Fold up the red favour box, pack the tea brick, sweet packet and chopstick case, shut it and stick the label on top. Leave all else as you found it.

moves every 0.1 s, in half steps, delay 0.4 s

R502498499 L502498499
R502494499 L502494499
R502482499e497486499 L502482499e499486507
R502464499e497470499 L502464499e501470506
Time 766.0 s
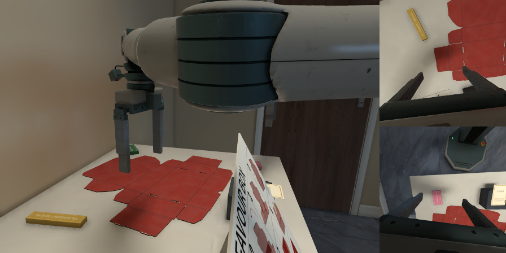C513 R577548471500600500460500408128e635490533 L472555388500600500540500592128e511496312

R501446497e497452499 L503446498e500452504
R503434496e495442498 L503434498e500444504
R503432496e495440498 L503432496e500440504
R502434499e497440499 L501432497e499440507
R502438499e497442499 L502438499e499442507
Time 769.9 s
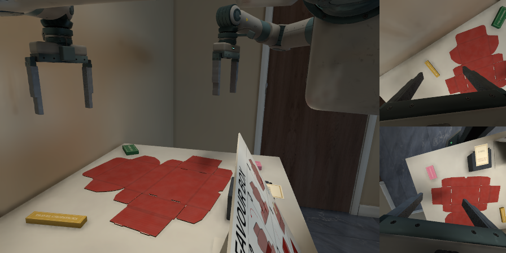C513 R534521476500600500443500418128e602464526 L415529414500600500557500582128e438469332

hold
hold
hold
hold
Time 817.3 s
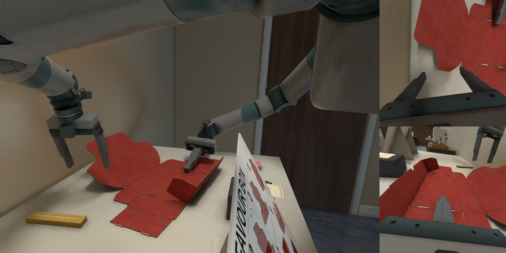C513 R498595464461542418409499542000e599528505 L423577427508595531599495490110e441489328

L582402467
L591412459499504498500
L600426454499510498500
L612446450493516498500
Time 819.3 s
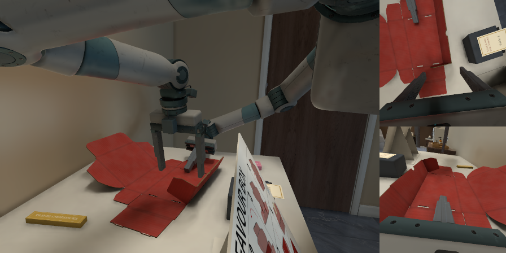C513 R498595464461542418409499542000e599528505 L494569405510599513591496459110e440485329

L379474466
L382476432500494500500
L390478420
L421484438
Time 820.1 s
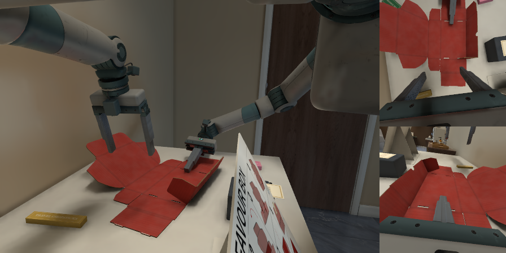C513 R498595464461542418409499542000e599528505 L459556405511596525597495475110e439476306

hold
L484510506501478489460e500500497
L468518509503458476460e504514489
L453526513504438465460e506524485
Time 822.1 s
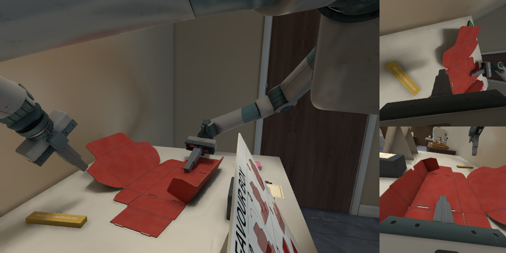C513 R498595464461542418409499542000e599528505 L424570409523575562537435566000e444493296

L514558572514498498500
L525542570508500501500
L533532569506500500500e514532556
L537516566507504499500e511524551
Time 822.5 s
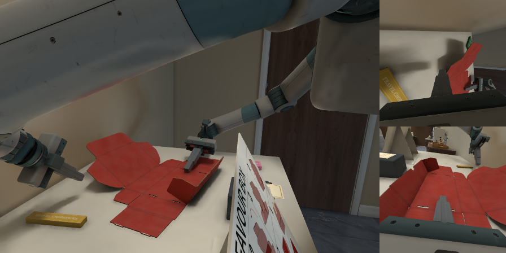C513 R498595464461542418409499542000e599528505 L418583419522564574517423562000e448508305

L543500563510506497500e511522543
L549484558515508496500e511522532
L561474556516510494500e512522524
L577468551518514493500e513522512
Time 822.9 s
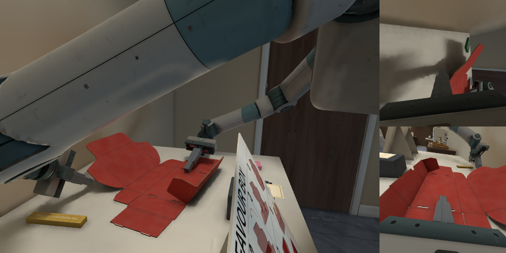C513 R498595464461542418409499542000e599528505 L420591430523559578516419556000e451517315

L585462538519516495500
L588456517522518492500
L589448500524522491500
L586446487516522491500
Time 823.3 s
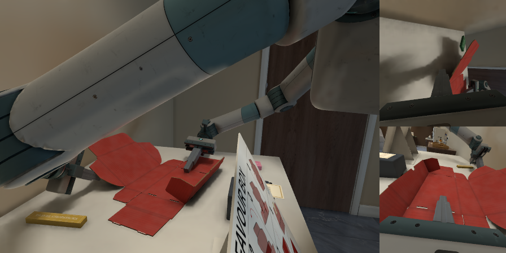C513 R498595463461543418409499542000e599528505 L425589437526553581516415550000e453520319

L573444475507520496500
L573452469497518500500e485470455
L576460469493516504500e480458454
L577468467485512507500
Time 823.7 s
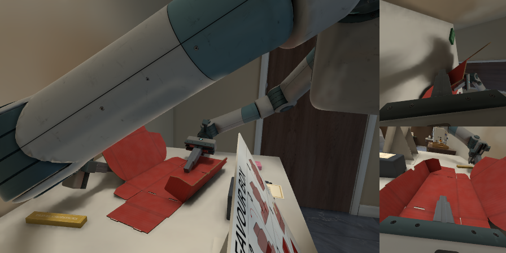C513 R498595464461542418409499542000e599528505 L438583441535542584516409539000e455524317

L577476467481506511500
L577482467476502512500
L579486467476500512500
L581494468475500511500
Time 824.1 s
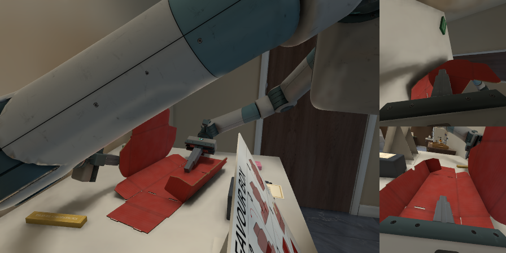C513 R498595464461542418409499542000e599528505 L449575437542541581519409536000e454521309

L581502468476498512500e469420497
L581514468478498511500e471424509
L575522471479498510500e475434516
L556520479
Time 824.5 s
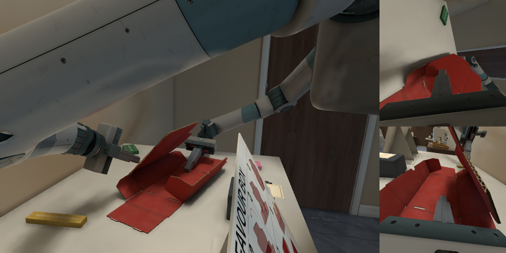C513 R498595464461542418409499542000e599528505 L460572431541552575526415545000e449510302

L526510491
L485496510503502497500
L448482523512502492500
L424474512518502490500
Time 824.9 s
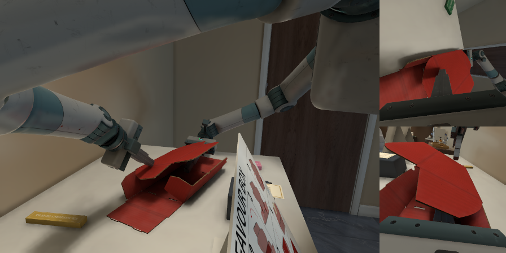C513 R498595464461542418409499542000e599528505 L472573426536563568530423556000e444498302

L414470489519502489500
L415466452516502491500
L420462424
L426460403504498499500e516476413
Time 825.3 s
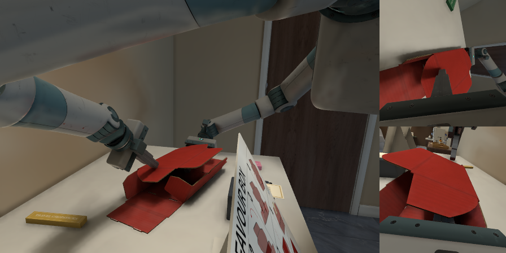C513 R498595464461542418409499542000e599528505 L473573426536564568531423556000e444497302

L438462395494496502500
L465474406478490511500
L489484422463484518500
L504492452466486518500
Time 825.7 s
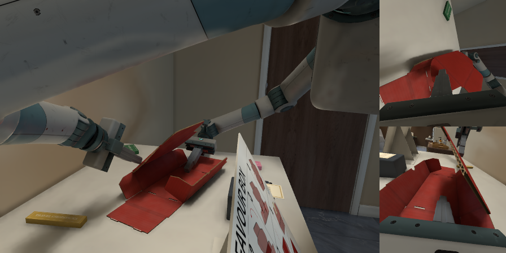C513 R498595464461542418409499542000e599528505 L460568421540556572527417549000e448503294

L505496475476490512500
hold
hold
hold
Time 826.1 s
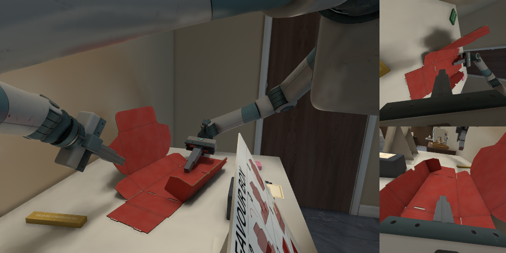C513 R498595464461543418409499542000e599528505 L453564406535563569528423557000e449493282

hold
hold
hold
hold
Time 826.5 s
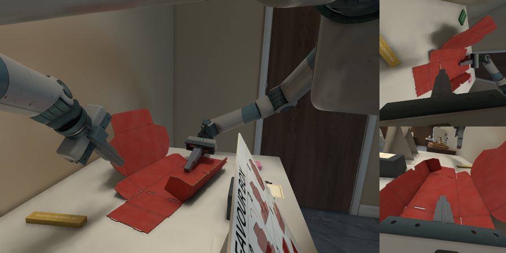C513 R498595464461542418409499542000e599528505 L454563402528572564529430566000e448487281

L501500504
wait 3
L464512525512502495500
L428524548522504489500
L395536568531504484500
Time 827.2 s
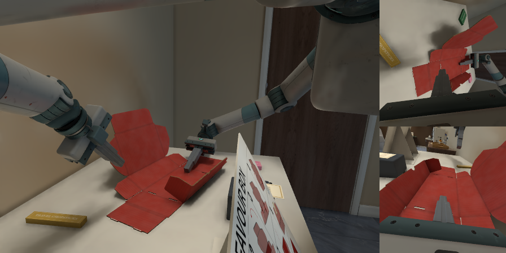C513 R498595464461542418409499542000e599528505 L454563403528572564529430566000e448487281

L383540575535504483500
L386540576535504483500e510608604
L396540575535506483500e512602626
L432540584531508487500e514588637
L477542593525510489500e517576640
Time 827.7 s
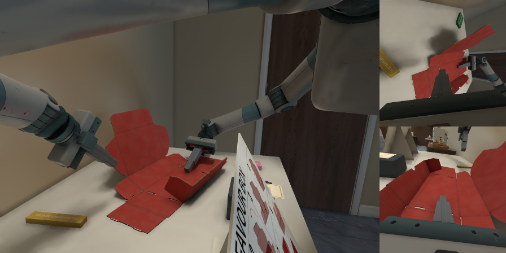C513 R499595464461543418409499542000e599528505 L446566408533565569527424559000e448494286

L521544600518512493500
L547542599512514495500
L559542592507514496500e529552609
L558538582504514499500
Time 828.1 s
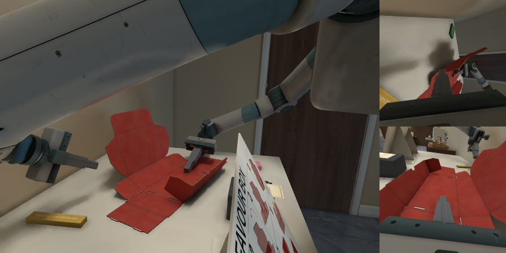C513 R498595464461543418409499542000e599528505 L429572419541548578521412543000e449510304

L558538574503512497500
L557536570502512499500
L556524554502510499500
L556506532502508499500
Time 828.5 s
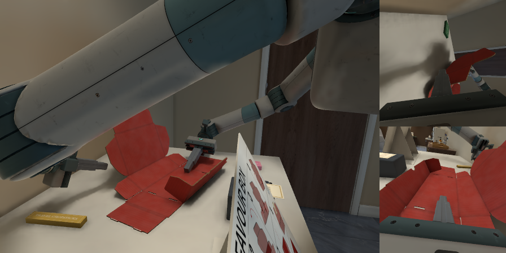C513 R498595464461542418409499542000e599528505 L433579434549539578521408533000e452520323

L552482506502504499500
L548462488503500497500
L544452478e485492421
L547450476503498497500e487488419
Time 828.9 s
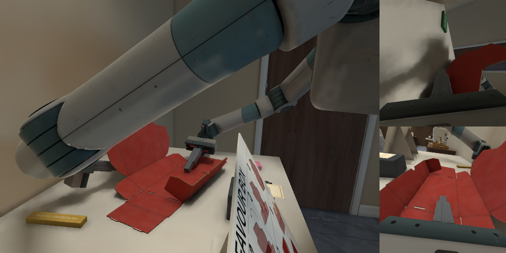C513 R498595464461542418409499542000e599528505 L442584445554537575522407530000e457525336

L551454473500498500500e485482421
L554458470498496501500e487480422
L558464469494496502500
L559472468493496504500
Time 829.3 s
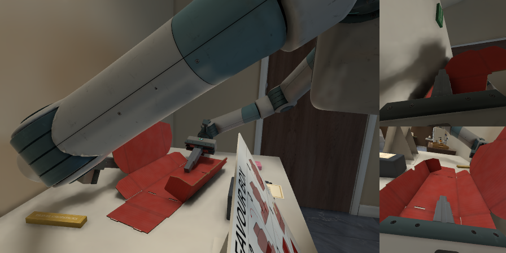C513 R498595464461542418409499542000e599528505 L450580445555536575522407529000e456526329

L561478467490496506500
L562486465488496508500
L564494464486496509500
L565504466486496509500
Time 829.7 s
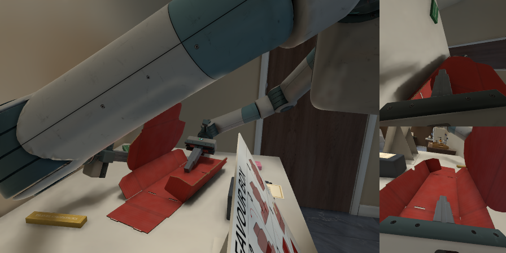C513 R498595464461542418409499542000e599528505 L458573441553537576522407530000e454522316

L565512466486496509500e483458470
L564520467485496507500
L551520473488498505500
hold
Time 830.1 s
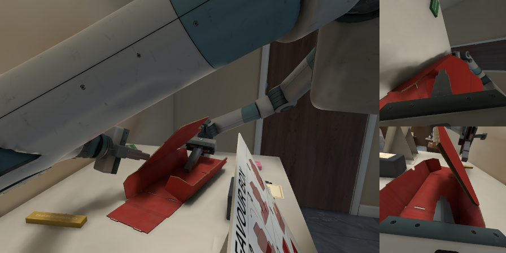C513 R498595464461542418409499542000e599528505 L467571436549544575525410536000e452517306

L494500505502502499500
L457484526509504495500
L426480542515506490500
L411486549520508486500
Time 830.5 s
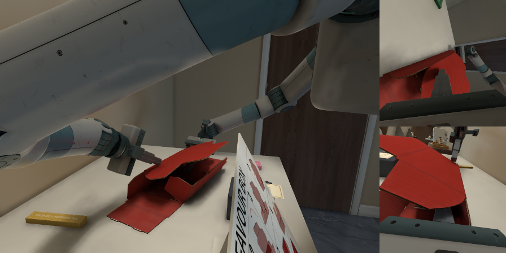C513 R498595464461542418409499542000e599528505 L477573430545551573528414543000e449510302

L406488532518506487500
L406482503515506490500e510526528
L409470467510502494500e499496496
L413456435e492474465
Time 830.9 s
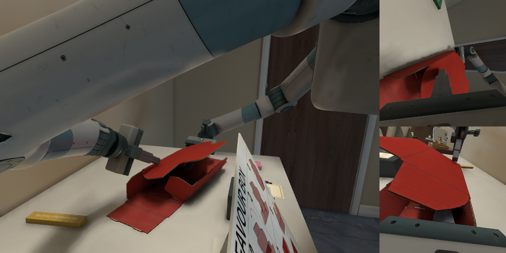C513 R498595464461542418409499542000e599528505 L473572432547549573527413541000e450513303

L418448415504500499500e489464447
L420442405
L443452407490498506500
L470468412475492516500
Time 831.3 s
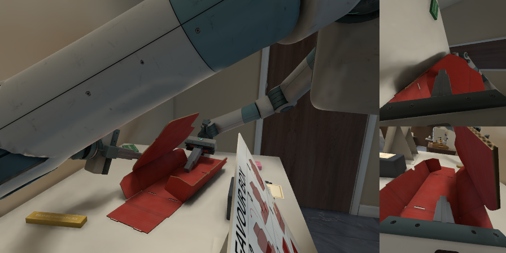C513 R498595464461542418409499542000e599528505 L459569435553539575522408532000e453518308

L508488423458486525500
L535502433451482531500
L538506452457484526500
hold
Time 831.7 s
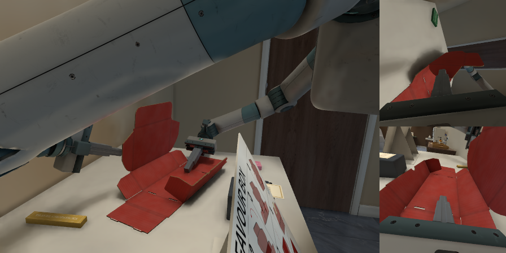C513 R498595464461542418409499542000e599528505 L446561421553539576522408531000e451512298

L511502491
hold
hold
hold
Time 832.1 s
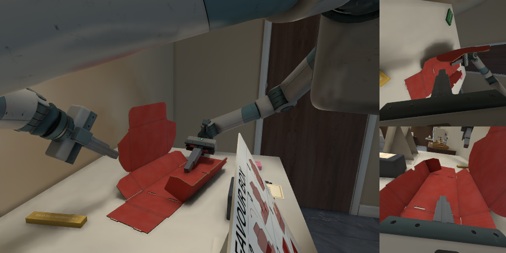C513 R498595464461543418409499542000e599528505 L449560409539562568531422554000e449497286

R514522498e502488509 L524508516493496511500e489476515
R513502500 L546516529488492523500e479458531
R515486506510500494540 L565522542483490533500e470446551
R521480532507502496500 L573522546480488535500e469454568
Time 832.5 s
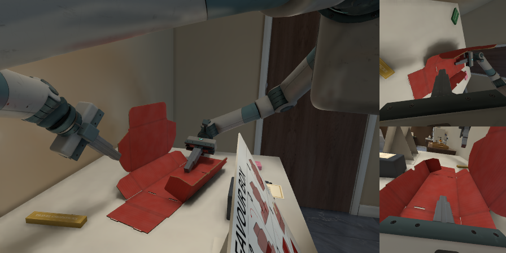C513 R498595464461542418409499542000e599528505 L450560408536567565532426558000e448494285

R531476555504504499500 L577518545481488537500e473476583
R542480580503506500500 L581518544480486538500
R551486601502506499500 L587522550477484543500
R553494618500508500540 L592528559475482548500
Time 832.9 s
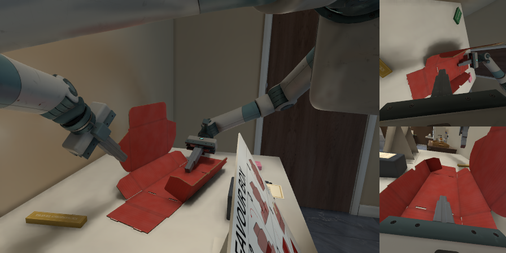C513 R499595464462545419409500542000e600526507 L455563411528573562537432563000e446490288

R544498630500508500540 L594532567474480550500
R522500628500506500522 L589538571478482548500e523570716
R478502610500504500500 L581550568483484538500e539570698
R436502585 L571562563488488529500e550568667
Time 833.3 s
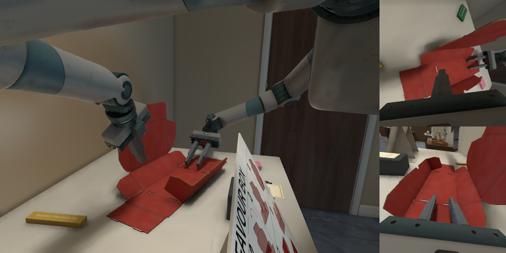C513 R505592474460547421411500545040e606522510 L468567418509584554545448573000e442488302

R406504535 L559582560493492519500e556572628
R396502483 L552598558e557576596
R401504429 L540600550e551568567
R412504396 L534590540
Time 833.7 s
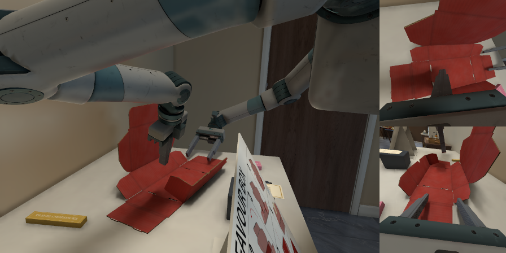C513 R509592495458547422412500548092e605520511 L482573429482589542548471583000e444499333

R422504377e476516481 L521572524
R430504373501502502474 L512558511
R453502401 L504538502
R477500436 L502520499
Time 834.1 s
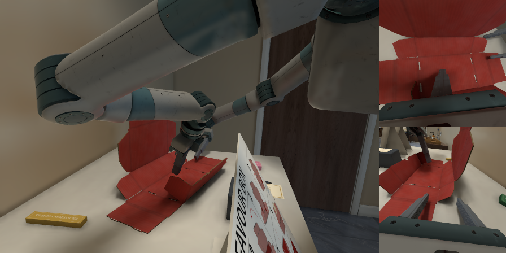C513 R494593497458546422412500548092e586522506 L490587439474589538547477585000e453510351

R500498469500500500500
R511500485499500498468
R515500487
R521508482499500496500
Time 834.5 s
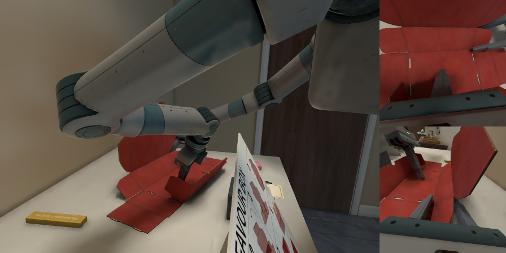C513 R483593479457547423412500548066e584524504 L493596442473588538547477585000e457516354

R517504483496500495500
R514502483498500494482
R510502481496500493500
R506502479496500493496
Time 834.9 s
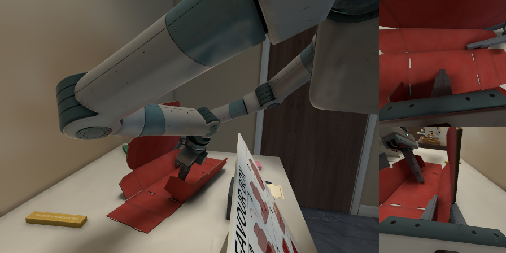C513 R483593475457547423412500548034e586525504 L493596442473588539547477585000e457517354

R503510482496500495497
R502520487497500497487
R502520493
hold
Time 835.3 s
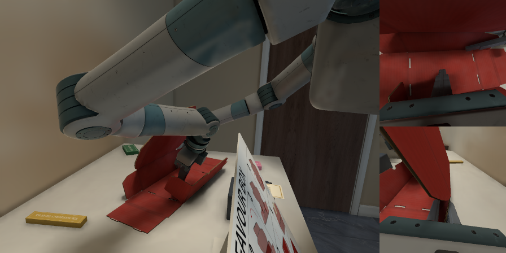C513 R486594472459547422413503548016e588525505 L493596442473588539547477585000e457517354

R503514497
hold
hold
L499512498
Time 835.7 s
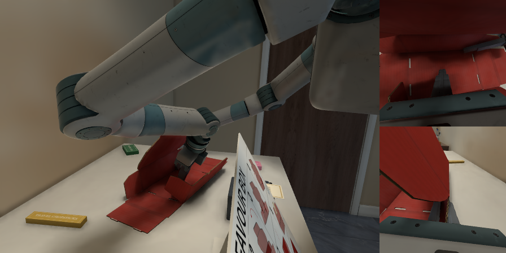C513 R486595470459546421413506548013e587526504 L493596442473588539547477585000e457517354

L494492492
L487464485
L481436471503500495500e465458464
L475414461509502492500e453446438
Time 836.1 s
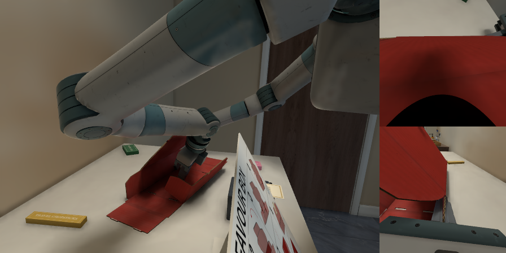C513 R486595470460545421413507548003e586526503 L493596442473588539547477585000e457517354

L475410445520502483500e447450391
L474412433530502477500e449458344
L471412422538502471500e457462306
L473414421542504469500e471462292
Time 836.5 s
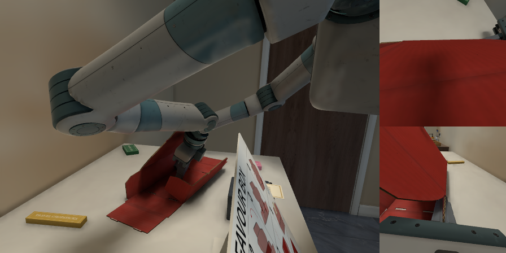C513 R486595470460545421413507548003e587526503 L491591440474588539547476585000e455515352

L480434439532504476500
hold
L498484486
L502496499503500497500
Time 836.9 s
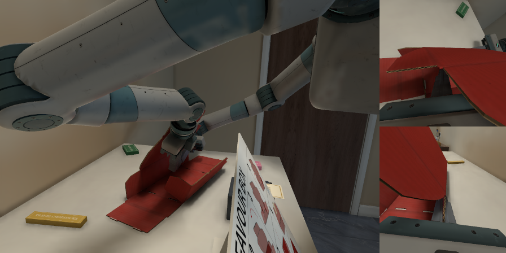C513 R486595470460546421413507548003e586526503 L487577430485584553544458579000e447507332

hold
hold
R503518497 L488476508500510484500
R503522497 L475454516501520470500
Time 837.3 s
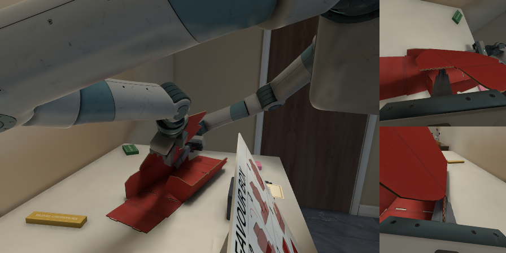C513 R486595470459546421413507548003e587526503 L485570424493578562541446573000e445503312

L461440522500524463500
L458440525500524463500e468368506
L457446526498522467500e473370523
L446452532496518474500e480398532
